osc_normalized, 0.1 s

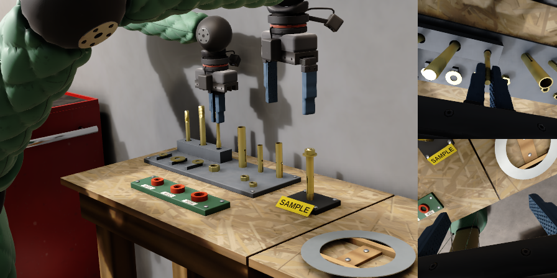R 621 -417 249, 0 0 -100, 0 -100 0, 110. L 723 81 111, 0 0 -100, 25 -97 0, 8. Camera -20 -1440 506, 41 87 -26, 90 -44 -5

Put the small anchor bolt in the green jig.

[-0.002, -0.001, 0.000, 0.000, 0.000, 0.000, -1.00, -0.049, -0.020, 0.128, 0.000, 0.000, 0.000, 1.00]
